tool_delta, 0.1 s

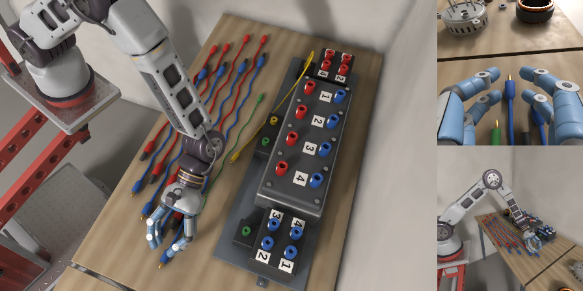R -116 800 231, -34 54 -77, -91 2 42, 24, tips 18 -20 146, 18 20 147, -18 24 147, -18 -20 147. Base. Camera 852, 0 85 53, 100 -1 0

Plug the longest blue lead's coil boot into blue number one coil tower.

R500500500500500500501t500500500i500499500m500497499r500500499 B500500500
